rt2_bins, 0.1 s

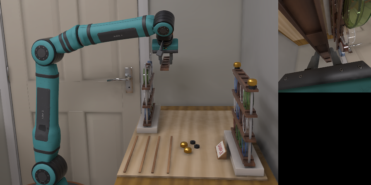R 618 173 309, -14 60 -79, -98 -22 0, 35. Camera 1047 -1423 560, -32 92 -23, 95 33 -3

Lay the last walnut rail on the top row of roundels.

0 113 130 136 128 128 128 253
